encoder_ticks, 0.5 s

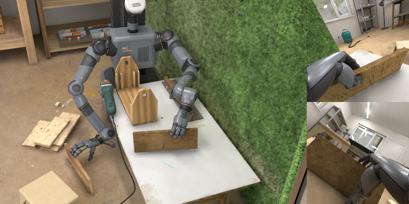R joints 28 45 -84 73 -15 -100 145, 519 -416 87, 34 -64 -69, 28 -63 72, 96, tips 16 -19 118, 30 114 119, 6 116 120, -19 114 117. L joints 71 31 -47 58 72 -50 22, 797 49 414, 4 -38 -92, -95 29 -16, 10, tips 17 -31 124, 25 -58 124, 6 -57 124, -13 -56 121. Torso joints 26. Base. Camera 2218 -427 1711, -78 20 -59, 24 97 1
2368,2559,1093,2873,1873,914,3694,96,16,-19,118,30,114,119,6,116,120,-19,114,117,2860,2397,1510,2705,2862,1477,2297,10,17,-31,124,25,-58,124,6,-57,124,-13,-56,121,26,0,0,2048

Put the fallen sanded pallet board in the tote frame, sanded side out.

2363,2561,1095,2887,1874,918,3691,96,17,-19,118,29,107,122,6,106,124,-19,109,119,2861,2397,1510,2703,2862,1476,2296,0,21,-67,107,24,-41,117,6,-42,116,-14,-53,120,25,0,0,2048
